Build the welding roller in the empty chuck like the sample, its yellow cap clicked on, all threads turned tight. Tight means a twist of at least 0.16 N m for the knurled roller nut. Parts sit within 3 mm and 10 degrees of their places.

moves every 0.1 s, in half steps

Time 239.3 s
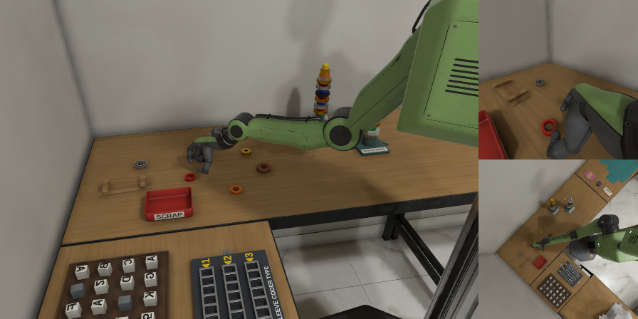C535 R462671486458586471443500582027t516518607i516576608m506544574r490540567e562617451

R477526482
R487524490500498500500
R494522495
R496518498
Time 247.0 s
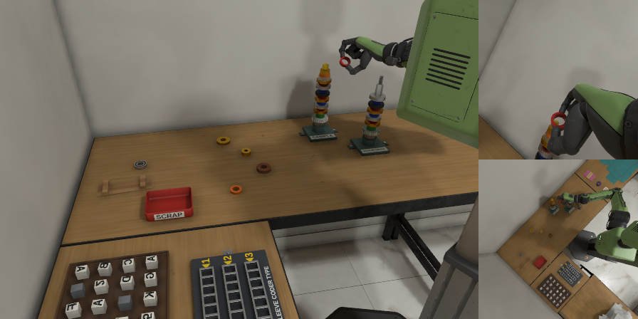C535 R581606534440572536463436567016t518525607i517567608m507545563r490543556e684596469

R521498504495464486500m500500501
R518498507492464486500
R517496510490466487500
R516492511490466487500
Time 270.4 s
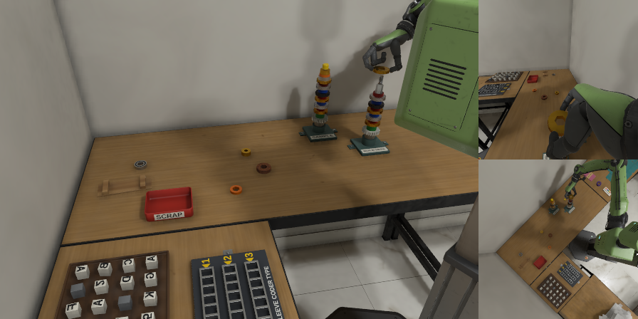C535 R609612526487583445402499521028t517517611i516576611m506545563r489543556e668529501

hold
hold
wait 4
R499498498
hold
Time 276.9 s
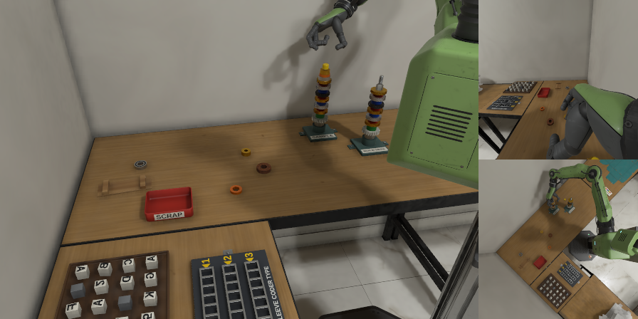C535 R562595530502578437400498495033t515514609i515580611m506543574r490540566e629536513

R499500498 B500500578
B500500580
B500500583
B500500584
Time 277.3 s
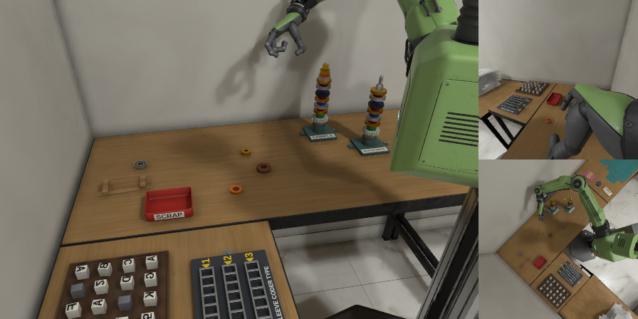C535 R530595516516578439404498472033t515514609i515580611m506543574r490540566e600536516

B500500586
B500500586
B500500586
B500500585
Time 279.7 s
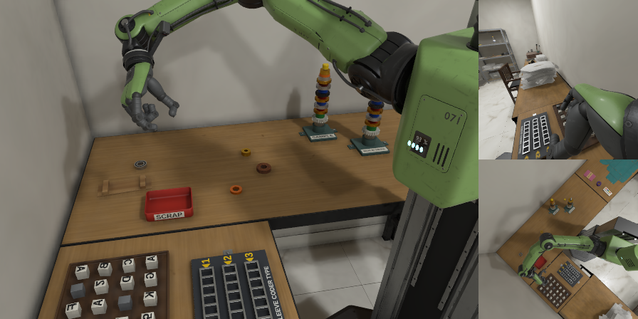C535 R460595420556578471457498410033t515514609i515580611m506543574r490540566e507536471

R469532519497524502500
R459544529497532502500
R457548533497536502500
R457552535497538502500
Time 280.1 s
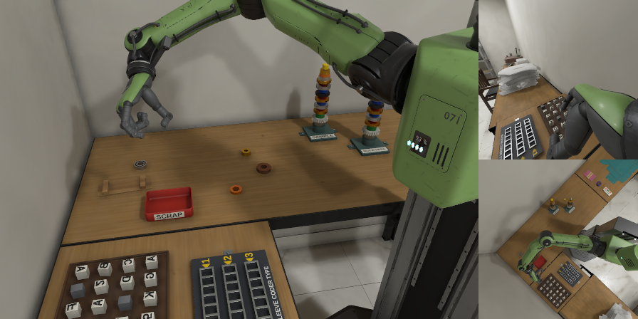C535 R451605425546577457436495423033t515514609i515580611m506543574r490540566e508543476

R458554537498538504500
R459552539498538504500
R459550539498538504500
R462550539498538504500
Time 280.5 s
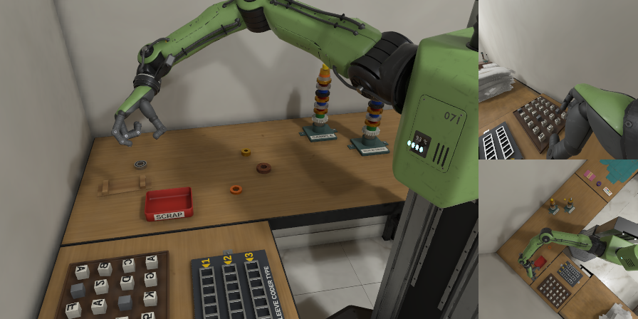C535 R442616433531577444418492444033t515514609i515580611m506543574r490540566e511552481

R463550538500538503500
R466548538500538503500
R468546537498538504500
R468546537499538506500
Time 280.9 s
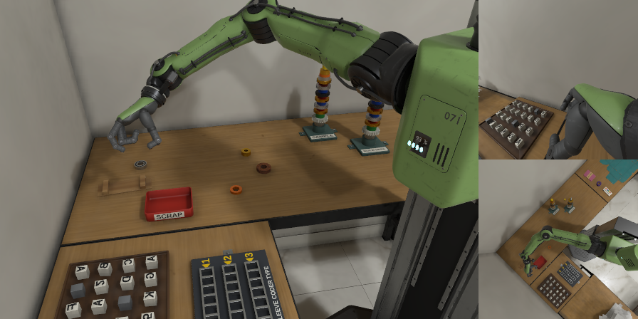C535 R434626441512577437406489469033t515514609i515580611m506543574r490540566e515560486

R469544536501538504500
R472542536501538504500
R475540536499538506500
R478540537498538504500
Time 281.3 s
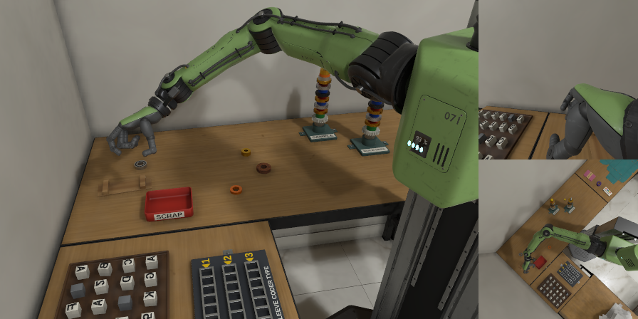C535 R428635449492577436401486496033t515514609i515580611m506543574r490540566e519568489

R481538537500538503500
R483538538500538503500
R486536538501538504500
R487534540501538504500
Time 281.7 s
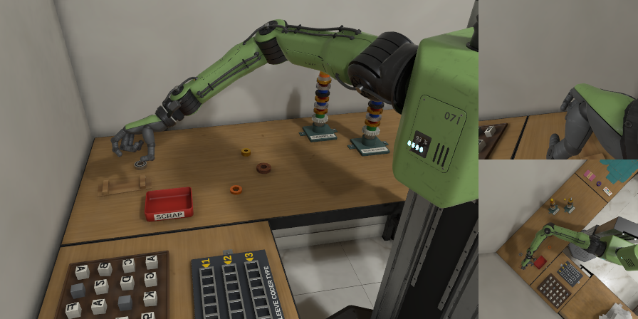C535 R424643458473576441404484524033t515514609i515580611m506543574r490540566e523576491

R490532540500538503500
R493530540498538504500
R493528540500538503500
R496526541500538503500
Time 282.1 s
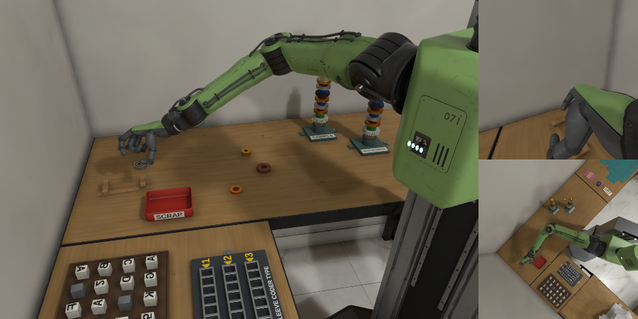C535 R422649466458575449413483547033t515514609i515580611m506543574r490540566e527584492

R499524538501538504500
R499524536501538504500
R501522534501538502500
R501520534500538500500
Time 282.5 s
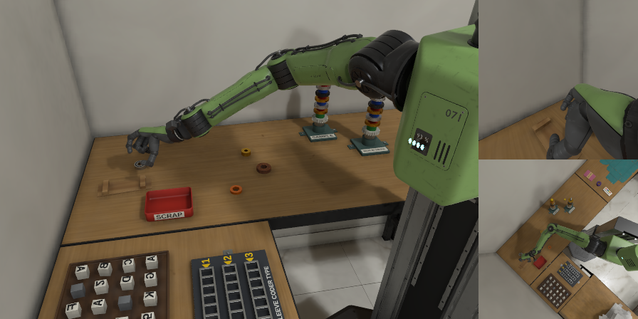C535 R421654476442574466433481571033t515514609i515580611m506543574r490540566e531594491

R501516534500538500500
R501516534500538500500
R503514533500538500500
R503512533499538498500
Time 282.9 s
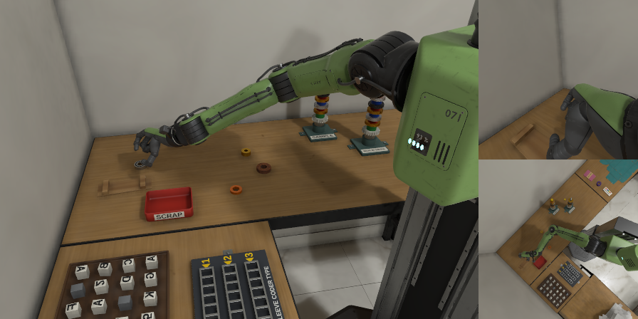C535 R421658484435574482455482587033t515514609i515580611m506543574r490540566e532602487

R504512535500538497500
R504514535499538496500
R507514535496538495500
R507514535496538495500
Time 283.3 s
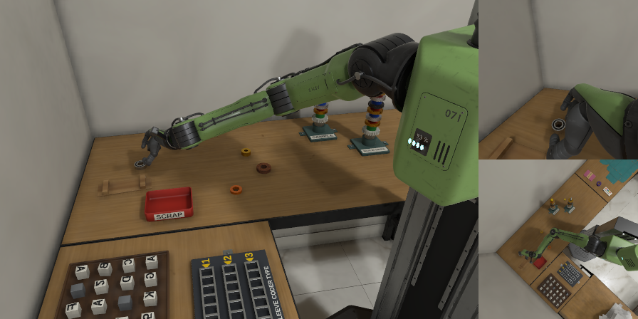C535 R422661492435576499480485597033t515514609i515580611m506543574r490540566e529610481

R508516537497538492500
R509520536496536491500
R511524532494536492500
R512524526494532492500
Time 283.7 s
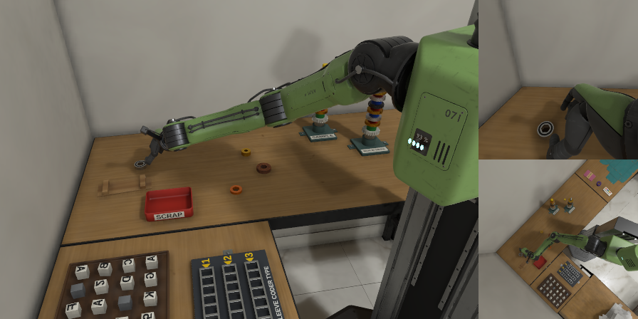C535 R424666500442581511505490599033t515514609i515580611m506543574r490540566e524615474

R513520520494528492500
R511516512495520494500
R508512507496514495500
R505508504
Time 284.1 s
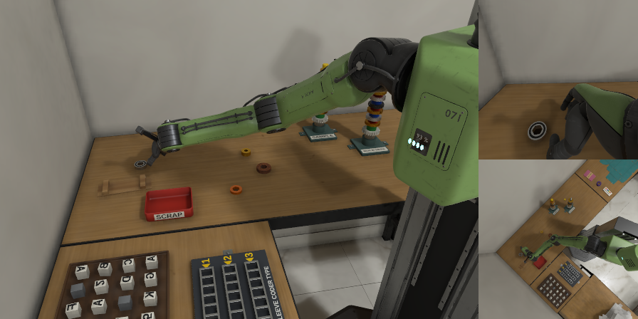C535 R427669502447584515518494598033t515514609i515580611m506543574r490540566e520616469

hold
hold
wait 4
R499498498
hold
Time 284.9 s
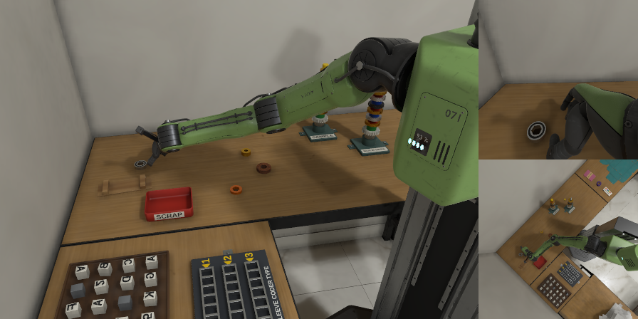C535 R427669502447584515518494598033t515514609i515580611m506543574r490540566e520616469

R499498498
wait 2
R482498499497494500500
R462500499496486498500
R455508497496482498500
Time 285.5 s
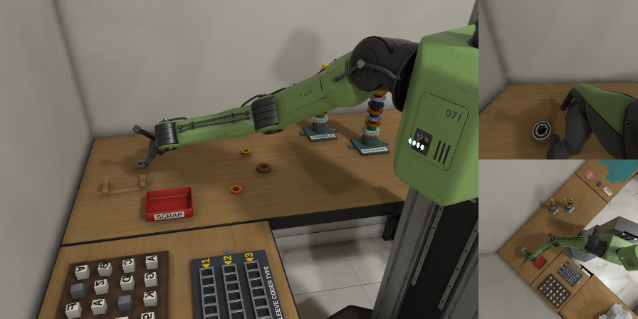C535 R424669502447584512515495599033t515514609i515580611m506543574r490540566e517616467

R460516497494482499500
R469520499494484499500
R479522498497486500500
R486522498497488500500
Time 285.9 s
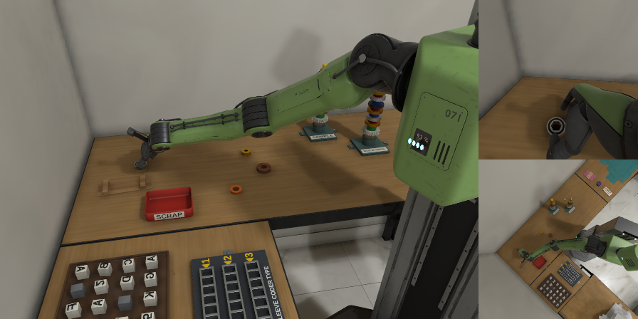C535 R416673501447585502501499600033t515514609i515580611m506543574r490540566e511614461

R490520500498490501500
R494518499498492501500
R499516498500492500500
R500514500500494500500
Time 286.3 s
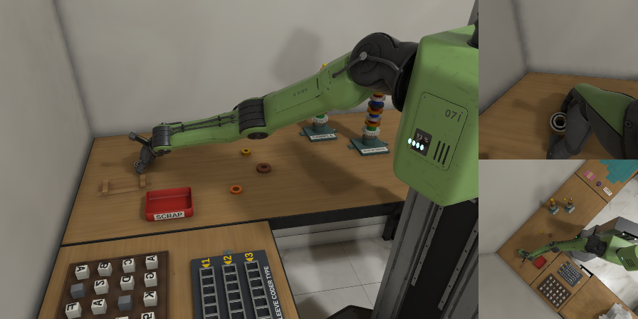C535 R414678501447585497494500600033t515514609i515580611m506543574r490540566e509614458

R498512501500494500500
hold
hold
R500506500
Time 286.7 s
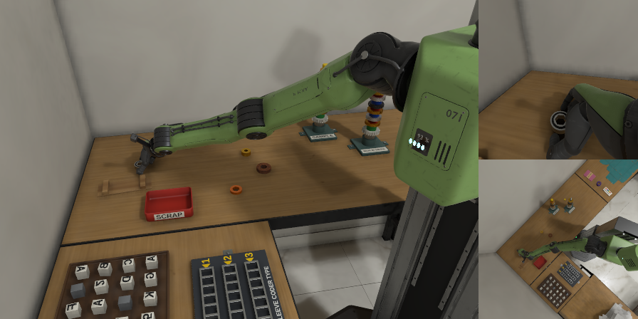C535 R414679501447585496492500600033t515514609i515580610m506543574r490540566e508613458

Rt501509497i501492497
Rt502512498i502489498
Rt501511498i501490498
Rt500504500i500497500
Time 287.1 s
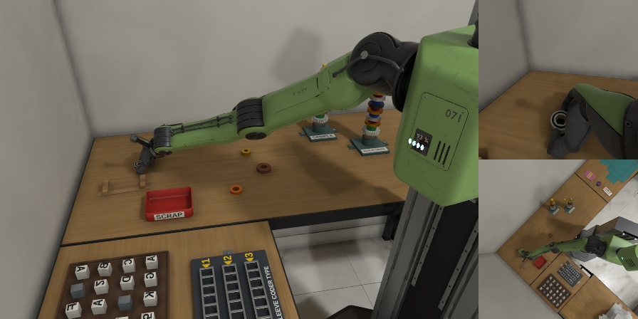C535 R414679501447585496491500600021t517521607i517572608m506543573r490540566e508613457

Rt500501499i501496498m500501500r500500499
Rt500505497i501492496m500500497r500500497
Rt501509496i502489495
Rm500500497r500500497
Rt501510497i502489497m500500497r500500497
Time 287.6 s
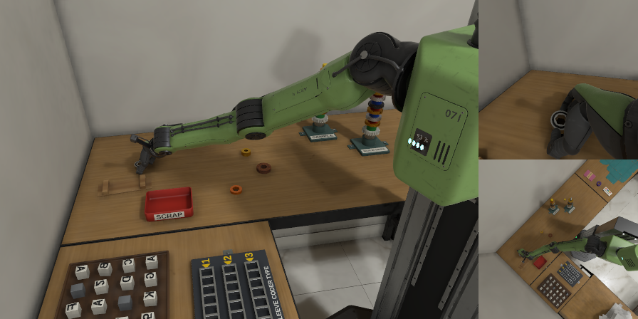C535 R414679501448585496492500600021t517521606i517571607m506544570r490540563e508613457

Rt500509498i501490497m500500497
Rt500508498i501491498m500500497r500500497
Rt500506498i501493498m500500497r500500497
Rt500507498i501492498m500500497
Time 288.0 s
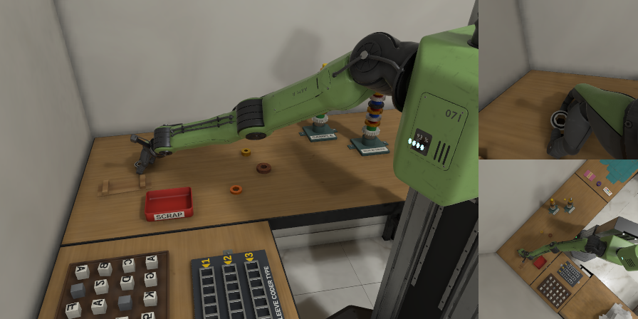C535 R414679501447585496492500600021t517521607i517571608m506544566r490541559e508613457

R500498500m500500497r500501497
R500490500t500504499i501494498e500490500
R500480500m500501498e499478498
R500468500r499501499e499466498
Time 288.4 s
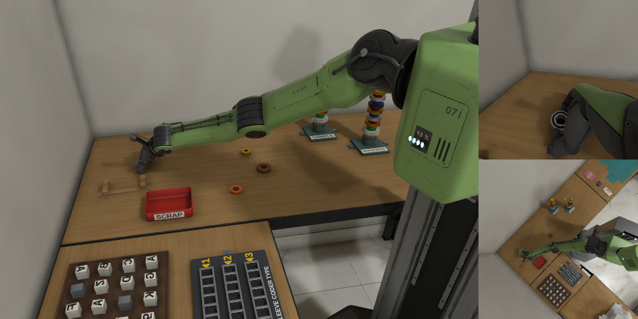C535 R414678501448585496492500600021t517521607i517571608m506544564r490541557e508611457

R502458499r499502499e501462502
R502448499e504458505
R500442500e506456508
R500444500t500506498i501493497e504456505
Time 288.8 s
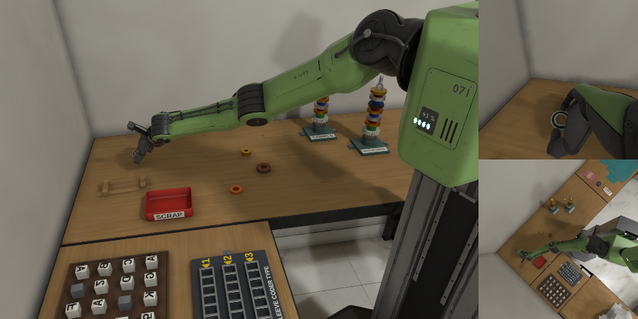C535 R414667501447585496492499600022t517521607i517571608m506545563r489543555e509603458

R500452500i501492497e501456502
R503454500t500507498e500456500
R502452499t500508498i501491497e500456500
R502452499t500509497i501490496e500456500
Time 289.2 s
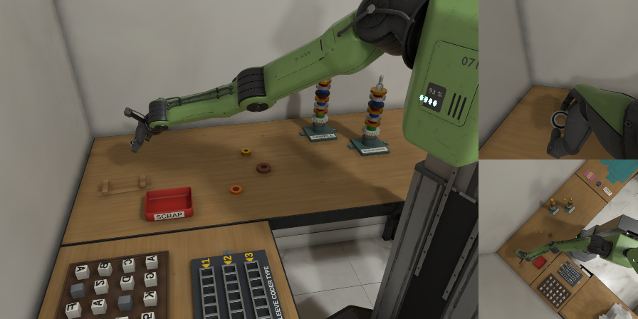C535 R414657501447585497492499600022t517521607i517571608m506545563r489543555e509593458

R502454499e500454500
R502450499t501510497i502489496e500454500
R500450500t501511497i502488496e500454500
R501452502e500454500
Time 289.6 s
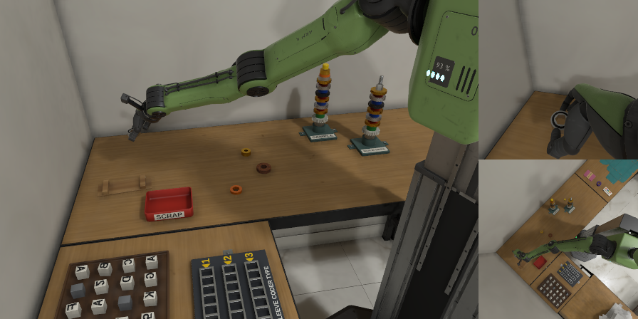C535 R414647501447585497492499600021t517521607i517571608m506545563r489543555e509583458

R503454500e500456500
R502452499i502488495e501456502
R502452499e500456500
R502452499e500454500
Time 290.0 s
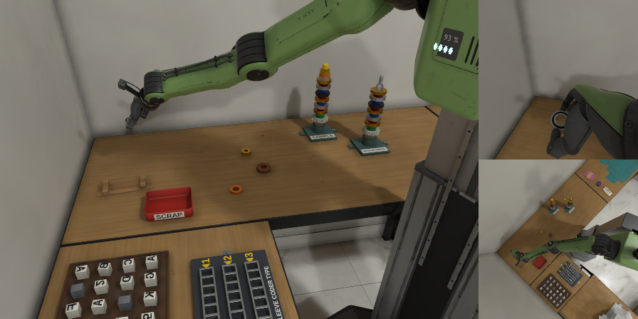C535 R414637501447585497492499600021t517521607i517571608m506545563r489543555e509573458

R502452499e500454500
R500454500e500454500
R501458502e498454497
R502468499e494456492
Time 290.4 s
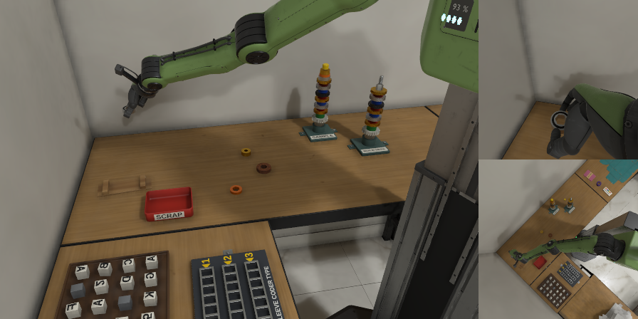C535 R414627501447585496492499600021t517521607i517571608m506545563r489543555e509563458

R502478499e496470495
R500490500
hold
hold
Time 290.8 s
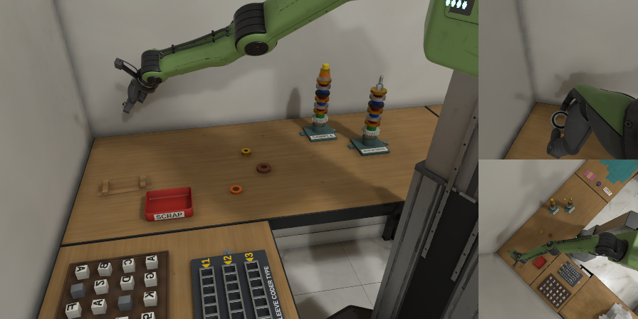C535 R414625501447585496492500600021t517521607i517571608m506545563r489543555e508559457

hold
hold
R498498487505490504500
R498498474508480507500
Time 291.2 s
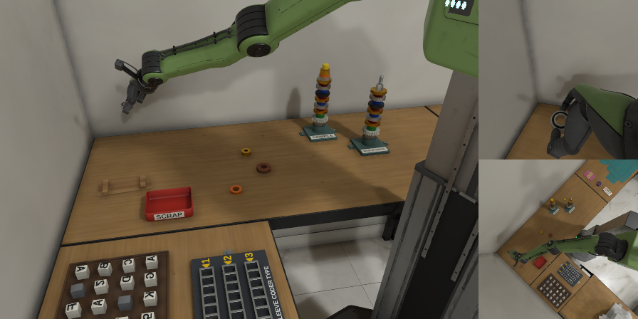C535 R414625499446584495487498599021t517521607i517571608m506545563r489543555e509560458

R502500466509474508500
R505496461510468510500
R509494456512466509500
R512492453509466508500
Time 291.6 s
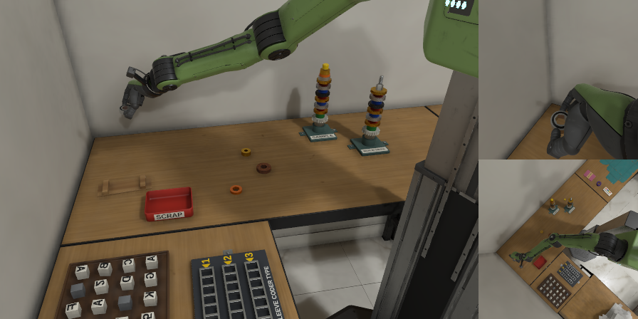C535 R415623491443582489465489593021t517521607i517571608m506545563r489543555e520564465

R515490454508466507500
R518486454508464507500
R519484453508464507500
R524484452506464505500
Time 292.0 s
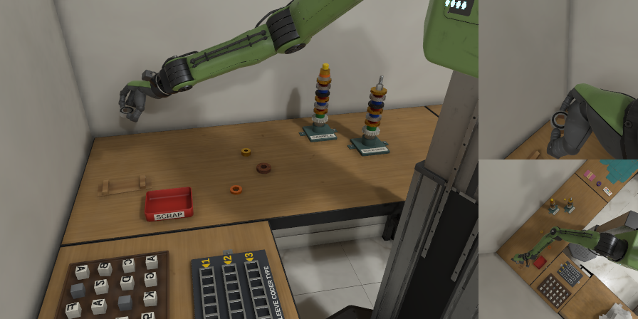C535 R418621482443580480446482582021t517521607i517571608m506545563r489543555e529564474

R524480452506464505500
R525478451505464504500
R525476451505464504500
R527476452505464504500
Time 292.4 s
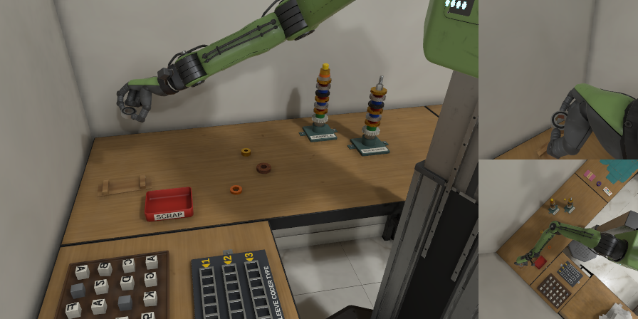C535 R424616470448579468425476562021t517521607i517571608m506545563r489543555e534558482

R525474454504464502500
R527472452506464501500
R525472451506464501500
R525472451506464501500
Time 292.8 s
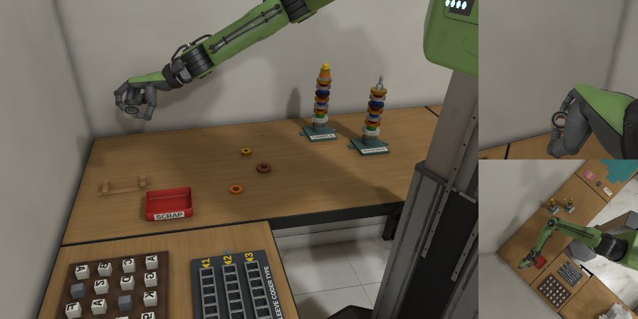C535 R428611460456580460413474542021t517521607i517571608m506545563r489543555e535549488

R525472451506464501500
R524472452506464501500
R520474457504468499500
R517476462504474499500
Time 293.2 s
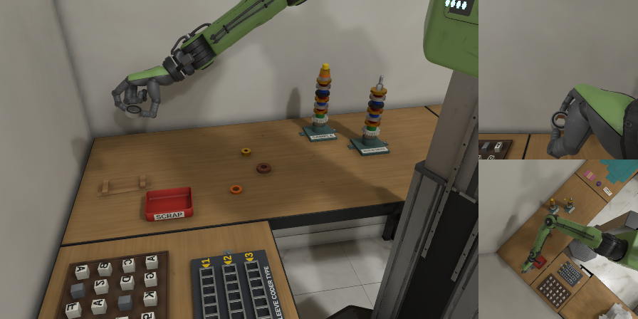C535 R434605449468582453405472515021t517521607i517571608m506545563r489543555e533540492

R514482472504480499500
R510488480502486499500
R506494491500492500500
hold
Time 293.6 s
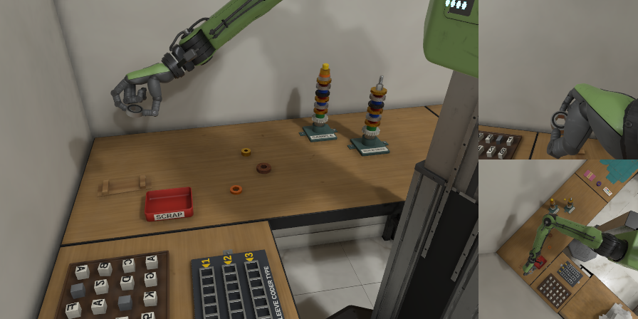C535 R436603446473583451404472506021t517521607i517571608m506545563r489543555e532535492

hold
hold
B500500499
B500500494
B500500485
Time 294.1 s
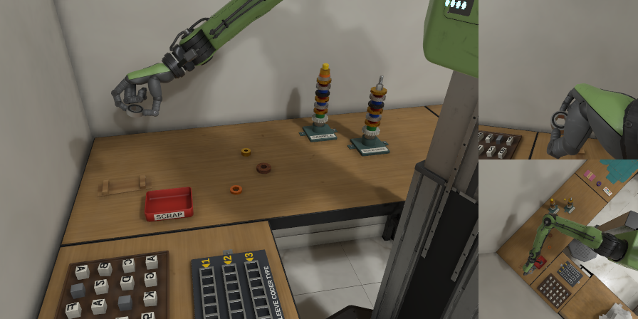C535 R436603446473583451404472506021t517521607i517571608m506545563r489543555e532535493

B500500476
B500500469
B500500462
B500500455
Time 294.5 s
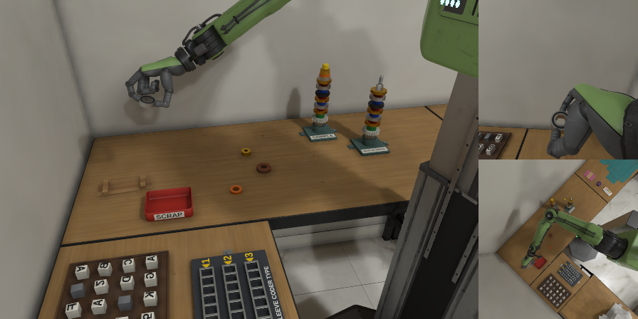C535 R442603461468583454405472515021t517521607i517571608m506545563r489543555e541535499

R501500502 B500500448
B500500442
B500500437
B500500432
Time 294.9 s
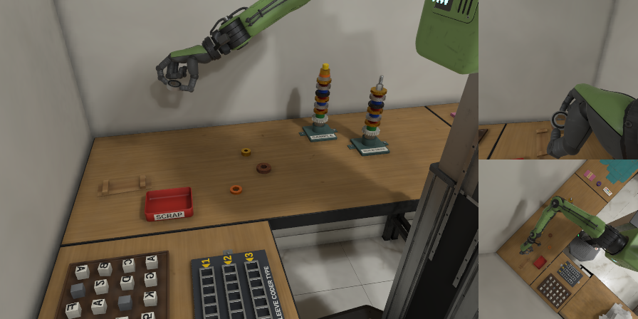C535 R456603487461583460409472531021t517521607i517571608m506545563r489543555e560535507

B500500427
R500498500 B500500423
B500500421
B500500418
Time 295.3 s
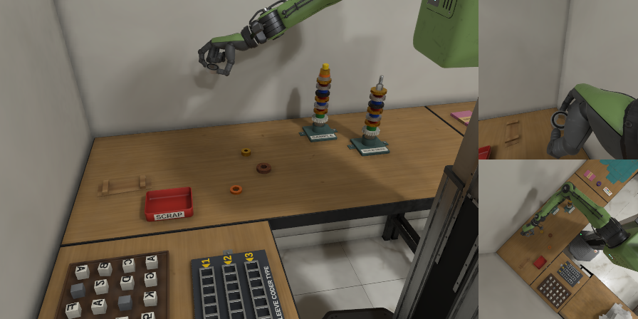C535 R481603518453583470418472550021t517521607i517571608m506545563r489543555e587535514

B500500415
B500500414
B500500414
B500500415
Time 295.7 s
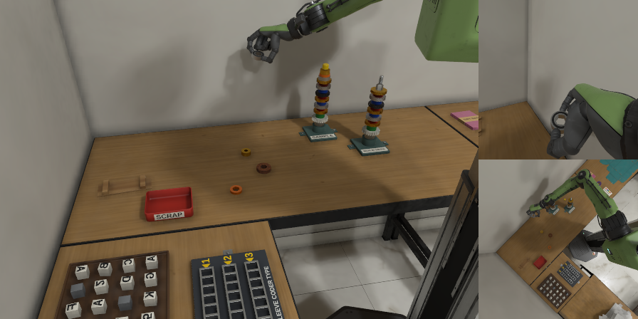C535 R517603544447583482433472569021t517521607i517571608m506545563r489543555e619535514

B500500416
B500500418
B500500421
B500500424
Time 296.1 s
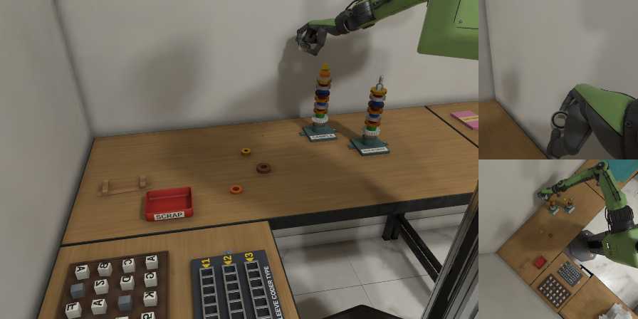C535 R557603561444583496452472583021t517521607i517571608m506545563r489543555e648535507

B500500429
B500500433
B500500438
B500500443
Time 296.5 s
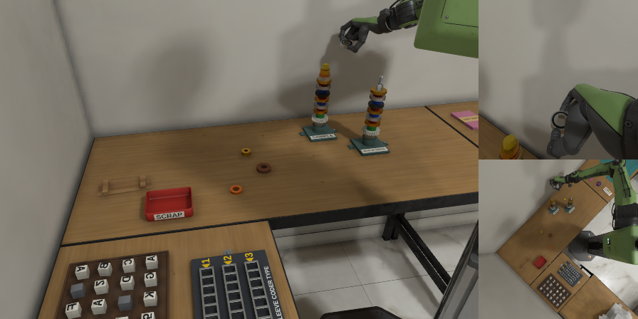C535 R592603567445583507470472591021t517521607i517571608m506545563r489543555e671535496

B500500451
B500500457
B500500464
R496498498 B500500471
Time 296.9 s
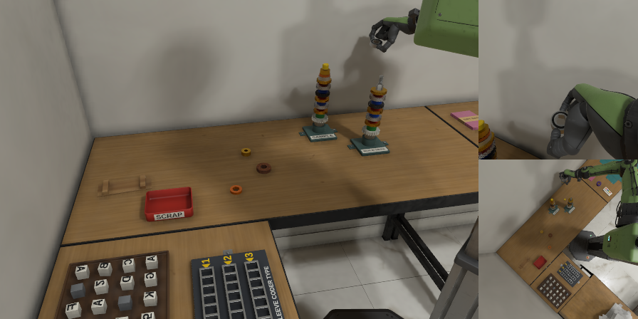C535 R613603567446583514481472594021t517521607i517571608m506545563r489543555e684535486

B500500480
B500500487
hold
hold
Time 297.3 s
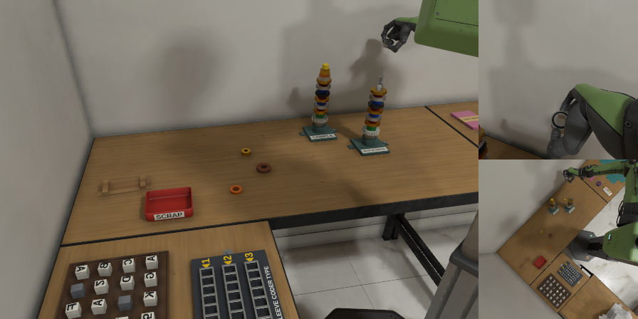C535 R623603566447583517486472595021t517521607i517571608m506545563r489543555e688535482

hold
R499500498
hold
hold
hold
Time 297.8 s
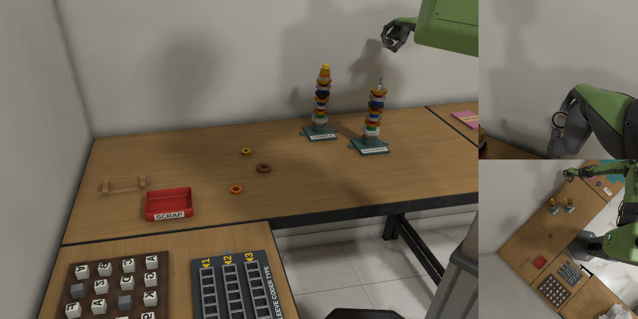C535 R622603566447583516486472595021t517521607i517571608m506545563r489543555e688535482

R483502470493490498500
R463506441486482498500
R448506419480476497500
R446504408478472497500
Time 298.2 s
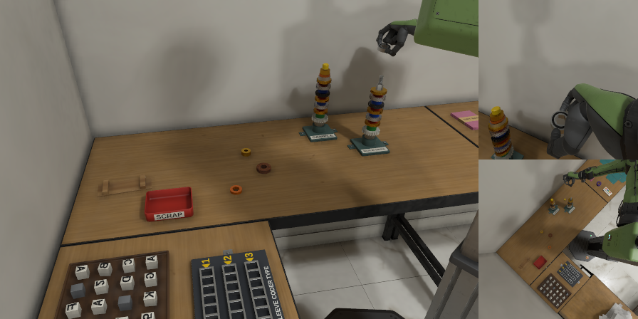C535 R616604555447585504475481595021t517521607i517571608m506545563r489543555e688529484

R445504404478470497500
R450506405478472497500
R468514411479476496500
R488520424484480495500
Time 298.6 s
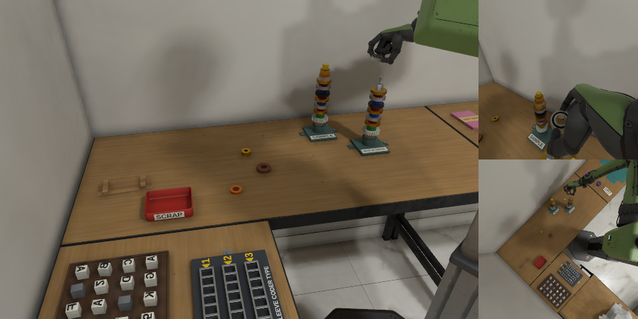C535 R606605537450585482459494591021t517521607i517571608m506545563r489543555e686520489

R506524448492486496500
R515524471
R513516488t500507498i502491497
Rt499504499i501494498
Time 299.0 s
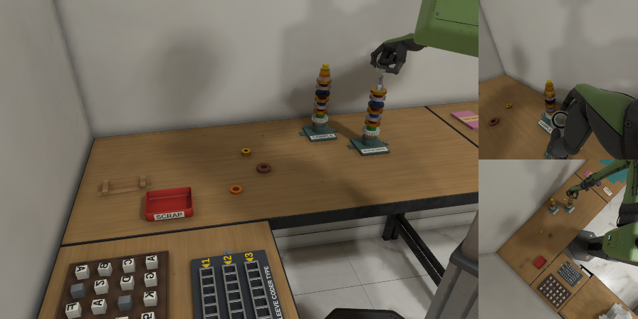C535 R608611526453585474452500587021t517521607i517571608m506545563r489543555e687521488

R500500500
hold
R500500500
R500510500e498510501
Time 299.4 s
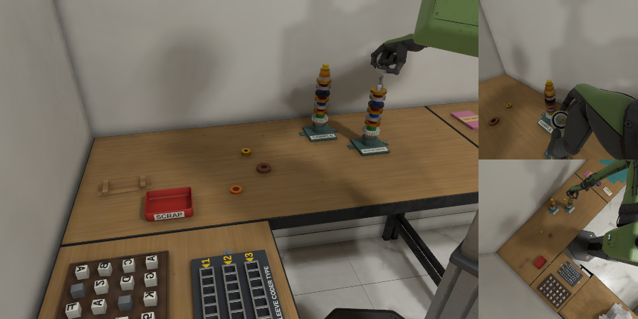C535 R608611526453585474451500587022t516521607i517571608m506545563r489543555e687521488

R500526500e498526501
R500542500e502540499
R498548501e502548499
R498546501e500546500
